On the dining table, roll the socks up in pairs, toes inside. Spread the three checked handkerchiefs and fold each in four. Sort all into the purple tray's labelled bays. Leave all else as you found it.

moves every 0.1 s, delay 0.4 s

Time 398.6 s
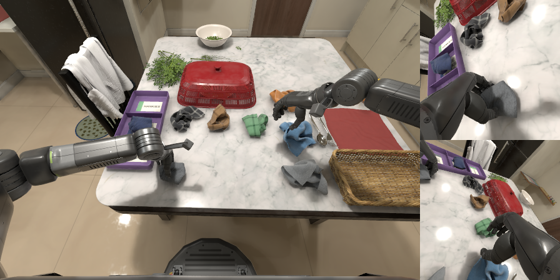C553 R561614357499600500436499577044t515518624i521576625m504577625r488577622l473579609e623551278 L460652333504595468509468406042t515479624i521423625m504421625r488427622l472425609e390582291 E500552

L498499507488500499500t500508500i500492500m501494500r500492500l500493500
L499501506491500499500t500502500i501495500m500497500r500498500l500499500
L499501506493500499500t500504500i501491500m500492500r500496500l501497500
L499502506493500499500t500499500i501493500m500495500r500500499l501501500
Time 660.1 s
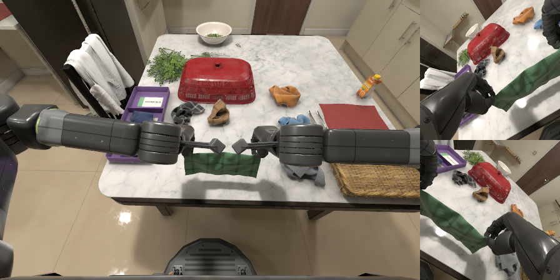C553 R533614324500600500496500600000t515546621i522556625m505555624r487551622l472553610e613563290 L481614325500600499491499400000t516453621i522442625m504446623r487447622l472445609e400561306 E500552

hold
hold
hold
R498504490493497499500 L497504491493502501500
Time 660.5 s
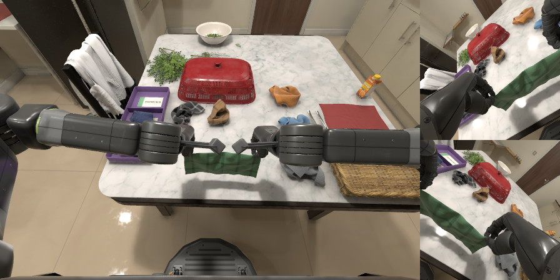C553 R532614324500600500496500600000t515546621i522556625m505555624r487551622l472553610e613563290 L481614325500600499491499400000t516453621i522442625m504446623r487447622l472445609e400561306 E500552

R495509482487495498500 L495509483487504501500
R495512478484494498500 L494512478484505502500
R496512478484495498500e497498504 L495513478484504502500
R498513477486497499500 L498512477486503502500i498517494
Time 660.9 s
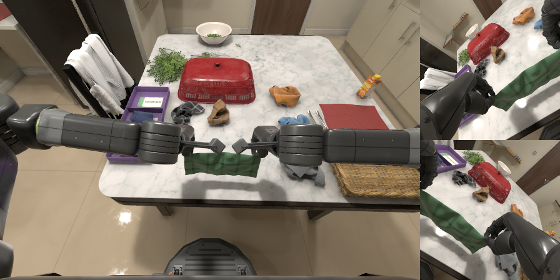C553 R532614324500600499496501600000t515546621i522556625m505555624r487551622l472553610e613563290 L481614325500600499491499400000t516453621i522442625m504446623r487447622l472445609e400561306 E500552

R499513476489499499500 L500512476489501501500m500505498
R500513476491500499500 L500513476491500501500t503478488
R500512477492500499500 L500513478492500501500i499517493
R500512480494500499500 L500512480495500501500t504477488m501505498r500501500l500501500
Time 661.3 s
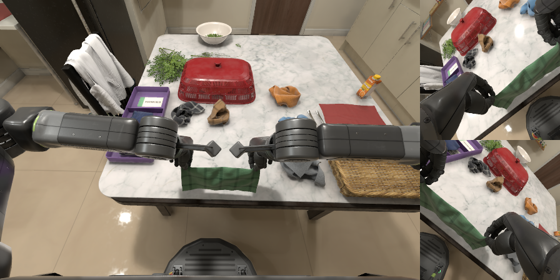C553 R531619315503597477489523597000t515546621i522556625m505555624r487551622l472553610e612564292 L479619316496597477485477404000t516453621i522441625m504446623r487447622l472445609e398562305 E500552

R500512483 L500512482497500501500
R500512486499500500500 L500512486
R500514489499500500500 L500514489499500500500e501506499
R499518494 L499517494
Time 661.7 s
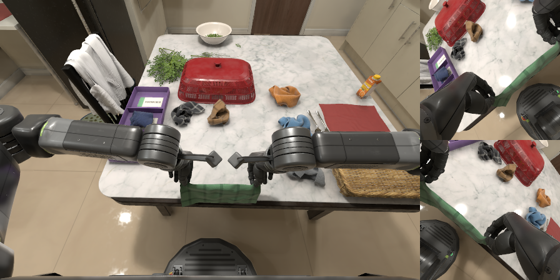C553 R531625305504594465489535593000t515546621i522556625m505555624r487551622l472553610e611566291 L479625306494593465485464408000t515453621i521442625m504446623r487447622l472445609e399566304 E500552

R499520499 L499520499
R500518505 L499518505
R500512512 L500513511
R500508520 L500509519
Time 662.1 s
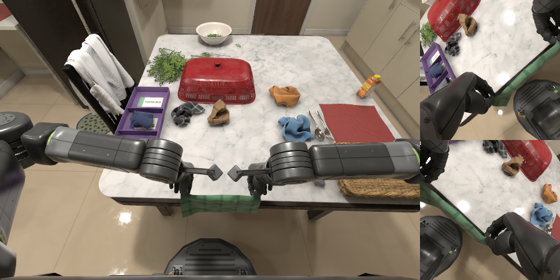C553 R531630300505593463489538592000t515546621i522556625m505555624r487551622l472553610e611570290 L479630301494593463485462409000t516453622i521442625m504446624r487448622l472446609e400570304 E500552

R500507526e496496506 L500507526
R500506530 L499506530
R499506530 L499506530
R499506527 L500506528
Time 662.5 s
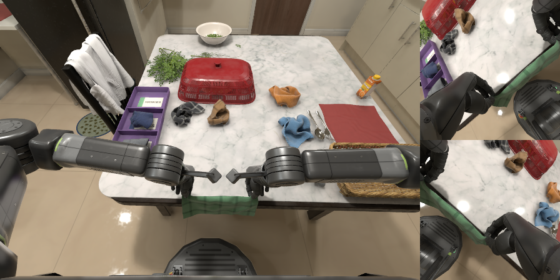C553 R531638304505593462489538592000t515546621i522556625m505555624r487551622l472553610e610573290 L479638305494593463485462409000t516453622i521442625m504446624r487448622l472446609e400573303 E500552

R500506524 L500506525e505496504
R500506523 L500506523e505497504
R500506524 L500506523
R499506524 L500507523
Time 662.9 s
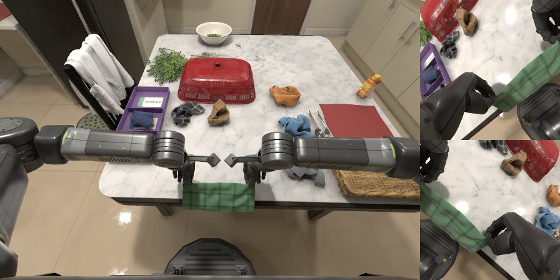C553 R531640315505593462489538592000t515546621i522556625m505555624r487551622l472553610e608572292 L479640316494592463485462409000t516453622i521442625m504446624r487448622l472446609e400572303 E500552

R499506524 L500507524
R500506523 L499506524
R500507523 L499506523
R499506523 L500506523
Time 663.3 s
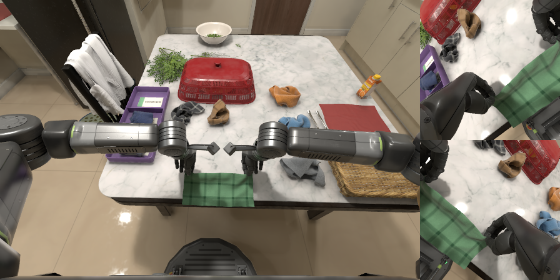C553 R531643325505593462489538592000t515546621i522556625m505555624r487551622l472553610e606573294 L479643326494592462485462409000t516453622i521442625m504446624r487448622l472446609e402572305 E500552

R500506524e489499508 L500506524
R500506524 L499506525
R500506525 L500506524
R499506522 L500506522
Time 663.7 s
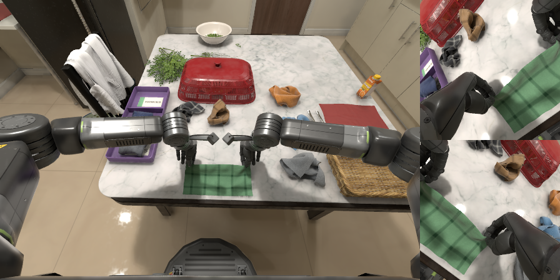C553 R531647336505593462489538592000t515546621i522556625m505555624r487551622l472553610e601574297 L480647337494592462485462409000t516453622i521442625m504446624r487448622l472446609e406573306 E500552

R500505520 L500505521
R500504518 L499505518
R499504516 L500504515e510499505
R499503513 L500504513
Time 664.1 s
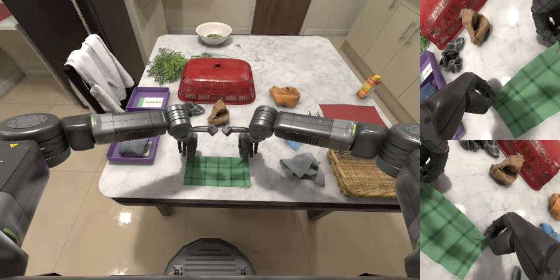C553 R531650345505593462489538592000t515546621i522556625m505555624r487551622l472553610e597574300 L480650346494592462485462409000t516453622i521442625m504446624r487448622l472446609e409574307 E500552

R500503510 L499503511
R500501506 L500501506
hold
L500499499
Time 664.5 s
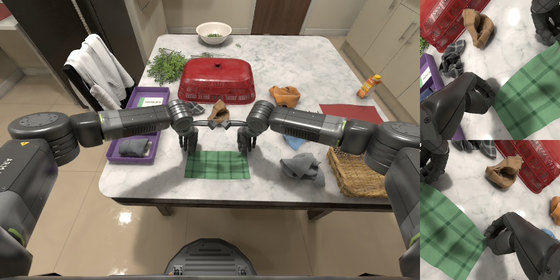C553 R531652353505593462489538592000t515546621i522556625m505555624r487551622l472553610e593575302 L480652354494592462485462409000t516453622i521442625m504446624r487448622l472446609e414575309 E500552

hold
hold
hold
Rt503521489 L499499499501500500500t503477488
R500499500501500500500t502514493i498487495m500496498r500502500l500502500 Lt502485493i499513495m500503499r500498500l500498500
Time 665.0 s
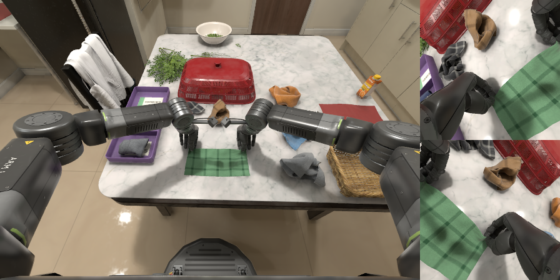C553 R531653355505593463489538592000t515546621i522556625m505555624r487551622l472553610e591576303 L480653356494593463485462409000t516453622i521442625m504446624r487448622l472446609e415575310 E500552

R500499500502500500500t501500500i498496498m500501500r500506500l500505500 L500498500501500500500t500500499i499505498m500498500r500495500l500494500
R500498500t500490503i498502500m500504501r500508500 L500498501501500500500t499511502i500501500m500496501r500493500
R500498501501500500500t500485503i499505500m500507501r500508500l500506500 L500498501502500500500t499516503i500496500m500492502r500492500l500492500
R500497502501500500500t501487503i500504500m499504501r500504500l501505500 L500498501i500497500m500495501r500496500l500496500
R500497502502500500500t500490501i500506500m500506500r500506500l500506500 L499497502501500499500t500510501i500494500m500494500r500494500l500493500
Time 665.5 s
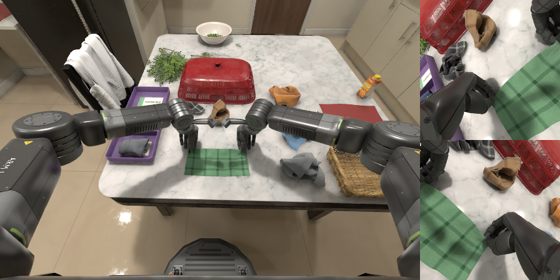C553 R531653355505593464489536592000t515546621i522557625m504555624r487553622l472555610e592576303 L480653356494593464485463408000t516454622i521442625m504446624r487446622l472444609e415575309 E500552

R500496502t500497500i500503500m500502500r500503500l500505500 L499496503502500499500t500502500i500498500m500498500r500498500l500497500
R501493503504500500500t500497500i500504500m500504500r500505500l500506500 L500492504504502499500t501504500i500495500m500495500r500494500l500494500
R502488504506500501500 L501487504506504499500t500501500i500498500m500498500r500497500l500498500
R503483504507500501500t500497500i500504500m500504500r500504500l500504500e509491498 L501482504507506499500t500505500i500494500m500494500r500494500l500495500
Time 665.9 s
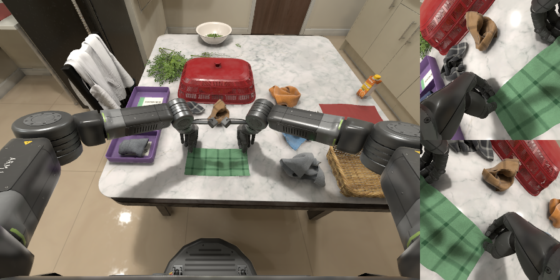C553 R531652356504594465489535593016t515531625i521561625m504562625r487561622l472562610e592576303 L480652357494594465485465408016t514469625i521438625m504438625r487439621l472436609e415575309 E500552

R504480503507500501500 L501481503507507499500t500502500i500498500m500498500r500498500l500498500
R506481501506500501500 L502483501506511498500t500504500i500496500m500496500r500497500l500496500
R508483499504499501500 L503488497504515498500i500498500m500498500
R511483496503499500500 L505490495504517498500t500503500i500498500m500498500r500498500
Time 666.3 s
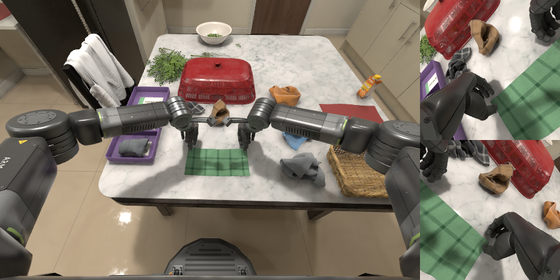C553 R532649358504596471489529595022t515528624i521565625m504565625r487566622l472568610e593575302 L480649359494596471481471406022t515472624i521435625m504435625r487434622l472432610e413574309 E500552

R514483494503498500500 L507490493504517497500i500498500m500498500r500498500l500498500
R517484493503498500500 L510490491503517497500
R519484493503499501500 L510491491503517498500t500502500r500498500e496493500
R519485492503499501500 L511492490503518498500
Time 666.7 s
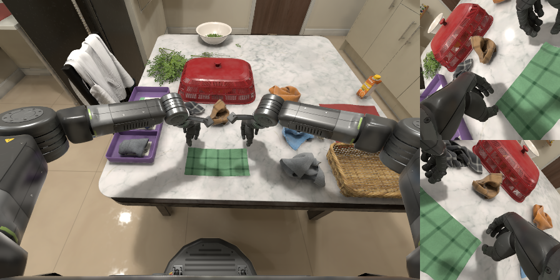C553 R535641358503598479487521597026t515527624i521568625m504568625r487568622l472570610e600571299 L481643360492598481461479410031t515476624i521430625m504430625r487430622l472428610e409570308 E500552

R519486491502499500500 L512494490503518498500i500499500m500499500l500499500
R516487491502498500500 L512496490503518498500
R514488491503498500500 L511497491503517498500
R512489491503499501500 L510498491502517497500
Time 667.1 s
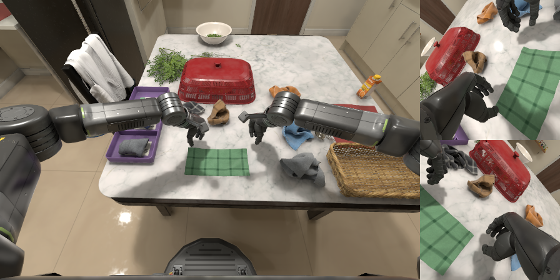C553 R542635356503599483485517597026t515527624i521568625m504568625r487568622l472570610e608567294 L485639357491599488440485422034t515478624i521429625m504429625r487428622l472426610e407568308 E500552

R511489491503499501500 L510499491502517497500
R510490491503499501500 L511500492501517497500
R509490491503499500500 L511501492501517497500
R509491491503499500500 L511501492501516498500
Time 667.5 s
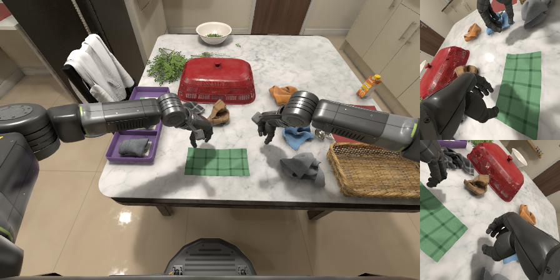C553 R549630353503599487483513598026t515527624i521568625m504568625r487568622l472570610e614565288 L490638353492599494422490439035t515478624i521428625m504428625r487427622l472425610e406568308 E500552

R508491490503499500500e510492488 L511502492501517498500e507502503
R508491489503500501500 L511503492501517497500e508503503
R507491489503500501500 L511504492501517497500
R507493489503499501500 L511505492501517498500
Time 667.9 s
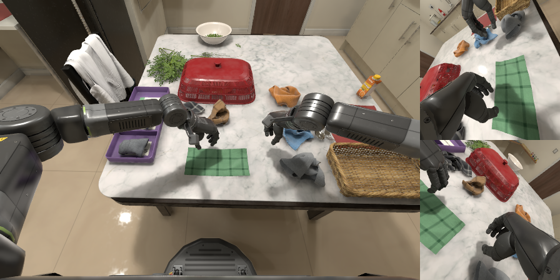C553 R552627350502600491482509598026t515527624i521568625m504568625r487568622l472570610e618564284 L494639351494600497410493457035t515478624i521428625m504428625r487427622l472425610e407569308 E500552

R506494488503499500500 L512506491501517498500
R505494488503499500500 L512507491501517498500
R504494489503499501500 L511508492501516497500
R502496493 L507504495500510498500
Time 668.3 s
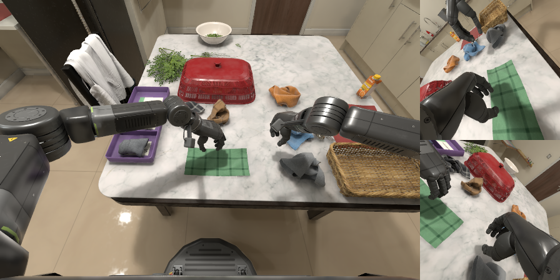C553 R556624346501600496481504598026t515527624i521568625m504568625r487568622l472570610e623560276 L500641347497600499402497483035t515478624i521428625m504428625r487427622l472425610e412572309 E500552

hold
hold
hold
hold
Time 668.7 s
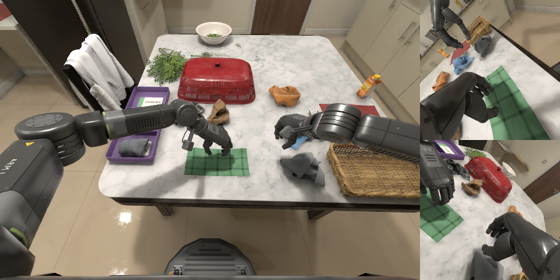C553 R558622342500600500480500598026t515527624i521568625m504568625r487568622l472570610e626560271 L504644345500600500400500503035t515478624i521428625m504428625r487427622l472425610e416577310 E500552

hold
L499499499
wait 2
L499504498
L499509497
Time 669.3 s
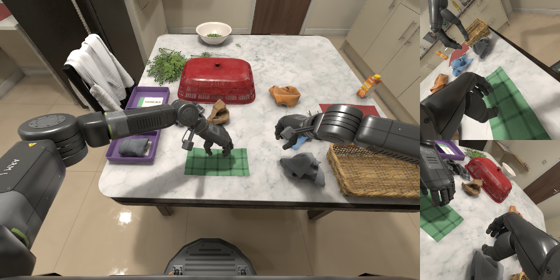C553 R558622342500600500479500598026t515527624i521568625m504568625r487568622l472570610e626560271 L504644345500600500400500503035t515478624i521428625m504428625r487427622l472425610e416577310 E500552

L499512497500501499500
L499511498
L499511498
L500511497
L500511497
L499510497501500499500
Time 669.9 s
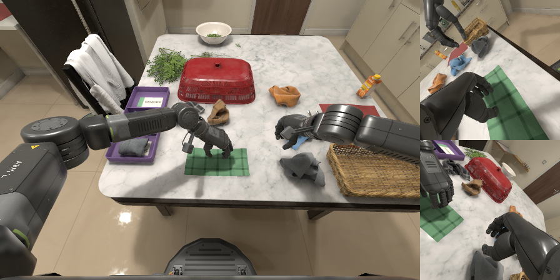C553 R558622342500600500480500598026t515527624i521568625m504568625r487568622l472570610e626560271 L504647344500600500400500504035t515478624i521428625m504428625r487427622l472425610e417579309 E500552

L499507498
hold
hold
hold
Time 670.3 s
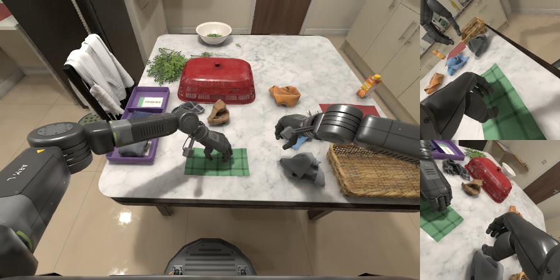C553 R558622342500600500480500598026t515527624i521568625m504568625r487568622l472570610e626560271 L505653343501600500400501504035t515478624i521428625m504428625r487427622l472425610e418582307 E500552

L499499499t501497500i500501500m500501500r500504500l501505500
L499501499t501493499i500503500m500502500r500506500
Lt500497500i500504500m500504500r500503500l500503500
L499501499t501492498i500504499m500502499r500503500l500503500
R499499499 Lt501485496i500508498m500504499r500503500l500503500
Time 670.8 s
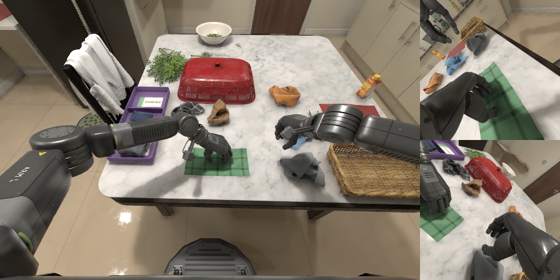C553 R558622342500600500479500598026t515527624i521568625m504568625r487568622l472570610e626560271 L505654343502600500400502504035t515478624i521428625m504428625r487428622l472426610e418583307 E500552

L499502499t502482495i499508498m500504499
Lt501489497r500502500l500502500
L499502499t500499500i500502500m500502500r500503500l500503500
Lt499505503i500499501
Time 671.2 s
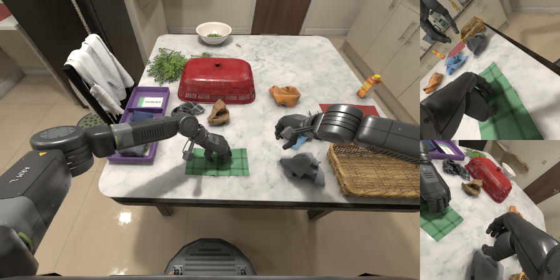C553 R558622342500600500479500598026t515527624i521568625m504568625r487568622l472570610e626560271 L505655343501600501400501504024t515471623i521432625m504431625r487433622l472431610e418583307 E500552

Lt499507503i500498501m500500501r500502500l500502500
L498503499t499506502i500497501r500502500l500502500
Lt499505501m500500501r500502500l500502500
Lr500501500
L498503499t500506502i500497502m500499501r500498500l500498500
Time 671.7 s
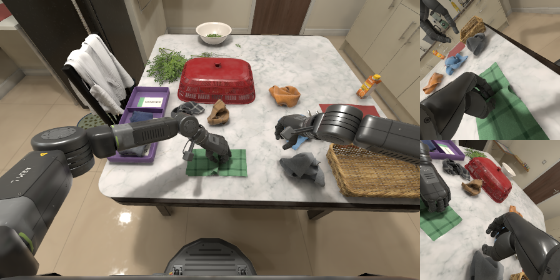C553 R558622342500600500480500598026t515527624i521568625m504568625r487568622l472570610e626560271 L505655343502600501400502504008t516460621i521439623m504435624r487437622l472435610e418584307 E500552

Lt500505502i500496502m500498501r500498500l500498500
L498503499t500500501i500498501m500500501r500501500l500501500
Lt500495499i501500500m500501500
L498503499t500497500r500503500
Lt500494499i500502500m500502500l500502500
Lt501495499m500502500
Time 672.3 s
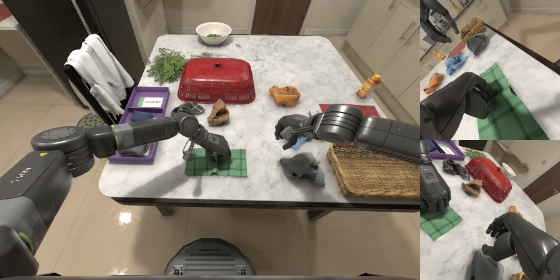C553 R558622342500600500479500598026t515527624i521568625m504568625r487568622l472570610e626560272 L505655344502600501400502504014t515466623i520438625m504435625r487437622l472435610e418584307 E500552

Lt501489496i500506498m500504499r500501500
Lt501488495i500508498m500505499r500502500l500502500
Lt502484492i499510496m500506498
Lt502484493i499510497m500505499
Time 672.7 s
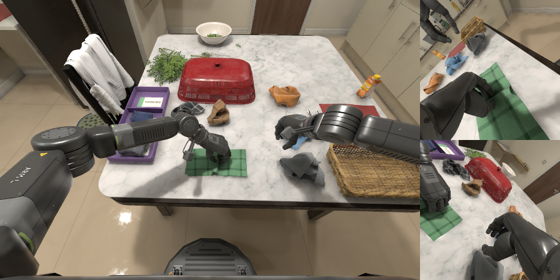C553 R558622342500600500480500598026t515527624i521568625m504568625r487568622l472570610e626560271 L505655343502600501400502504006t516460622i521439624m504437625r487441622l472439610e418584307 E500552

L498503499t503482491i499512496m500505498r500501500
L498503499t503481491i500513496r500501500l500501500
Lt503481490i500514495m500504499r500502500l500502500
hold
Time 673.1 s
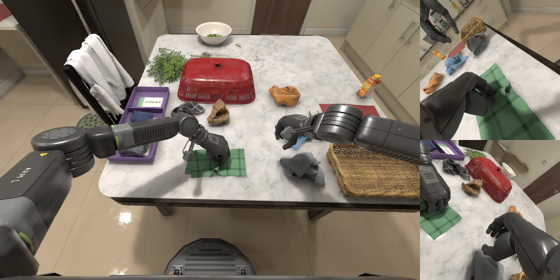C553 R558622342500600500480500598026t515527624i521568625m504568625r487568622l472570610e626560271 L505655343502600501400502504000t516455620i521442624m504442623r487442622l472440610e418584307 E500552

Lt503480490i499515495m501505499r500502500l500502500
hold
hold
Lt503479489i498515494m500506497r500501500l500501500
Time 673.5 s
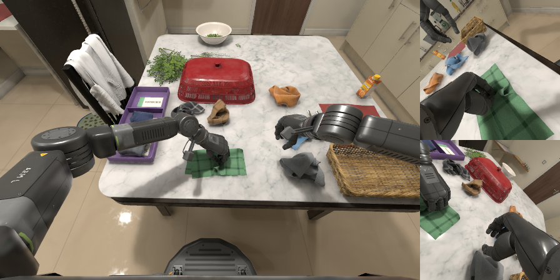C553 R558622342500600500479500598026t515527624i521568625m504568625r487568622l472570610e626560272 L505655344502600501400502504000t516453620i522442624m504444623r487444622l472442610e418584307 E500552

Li498516494
Lt503482491i498514495m500505498r500501500l500501500
L498503498t502487495i499511497m500503499
Lt502489496i499510497
Lt501494498i499507498m500501500r500499500l500499500
Lt500504501i499503499m500499500r500496500l500496500
L498504498t500511503i500499500m500497501r500495500l500495500
Lt500512503m500497501r500496500l501496500
hold
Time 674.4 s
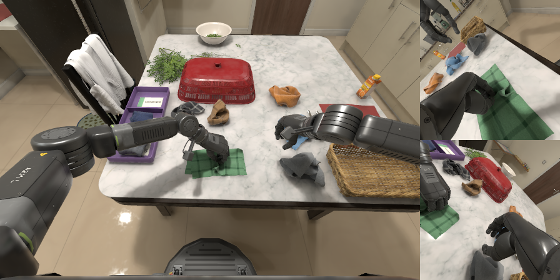C553 R558622342500600500479500598026t515527624i521568625m504568625r487568622l472570610e626560272 L505655344502600501400502504000t515454622i521442625m504444624r487446622l472444610e418584307 E500552

Lt500508501i500496501m500497501r500497500l500497500
Lt500509501i500495501m500495501r500497500
L498503499t500510501i500494501
L498502499t501509501i500494501m500495501
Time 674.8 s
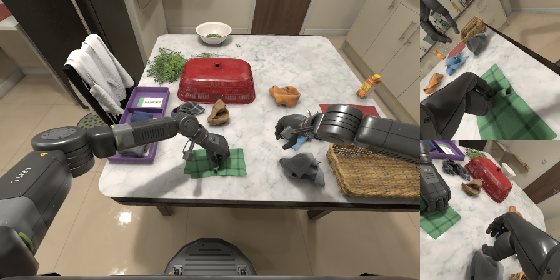C553 R558622342500600500480500598026t515527624i521568625m504568625r487568622l472570610e626560272 L505655343502600501400502504004t515461624i521443625m504442625r487441622l473439610e418584307 E500552

Lt501510501i500493501m500494500r500498500l500497500
Li500493501m500494500r500498500
Lt500509501i500492501m500493500r500496500l500496500
L498502498t500508501i500492500m500498500
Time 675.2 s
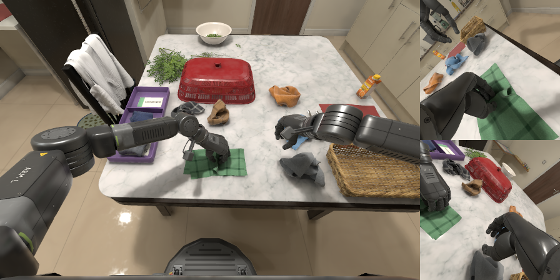C553 R558622342500600500480500598026t515527624i521568625m504568625r487568622l472570610e626560272 L505655344502600501400502504012t515467624i521440625m504439625r487438622l472437610e418584307 E500552

Lt500510501i500491500m500499500r500496500l500496500
Lr500497500
Lt500510500i500494500m500498500r500496500l500496500
L498502499i501500500
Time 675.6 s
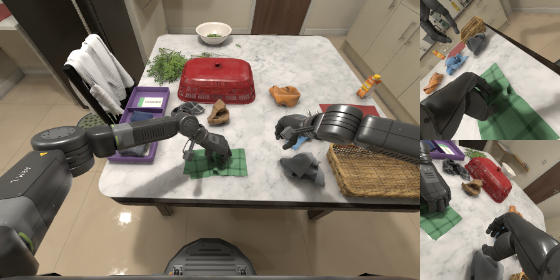C553 R558622342500600500480500598026t515527624i521568625m504568625r487568622l472570610e626560271 L505654343502600501400502504024t515473624i521434625m504432625r487435622l472433610e418583307 E500552

Lt501510500i500501500m500496500r500496500l500496500
L498501499
hold
Lt500503501m500500501r500501500l500501500
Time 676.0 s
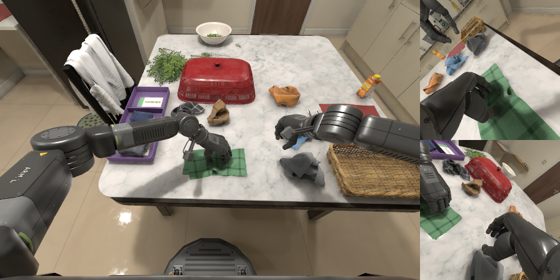C553 R558622342500600500480500598026t515527624i521568625m504568625r487568622l472570610e626560271 L505655343502600501400502504035t515479624i521427625m504431625r487430622l472428610e418583307 E500552

Lt500494500i500502500m500502500r500506500l500505500
Lt500487499i500505499m500503499
Lt501483498i500507499m500504499
Lt501488498r500502500l501503500
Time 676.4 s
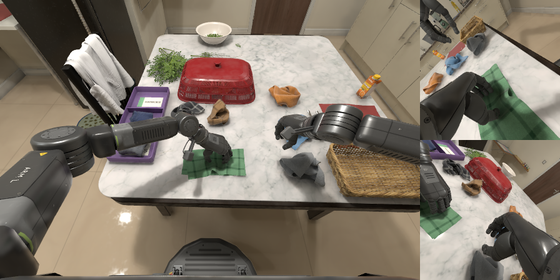C553 R558622342500600500479500598026t515527624i521568625m504568625r487568622l472570610e626560271 L505655343502600501400502504040t515483624i521429625m504428625r487428622l472426610e418583307 E500552

Li500503500m500503500r500503500l501504500
Li500503500m500504500r500504500l500505500
Lr500504500
Lt499502501i500501500l500503500
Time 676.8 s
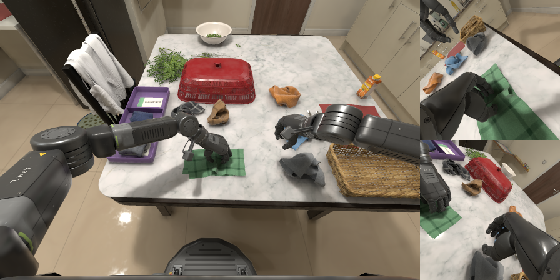C553 R558622342500600500479500598026t515527624i521568625m504568625r487568622l472570610e626560271 L505655343501600501400501504020t516469623i521434624m504432624r487434622l472431610e418583307 E500552

Lt499503501r500502500
Lt499504502i500499501
Lr500502500l500501500
Lt500503501
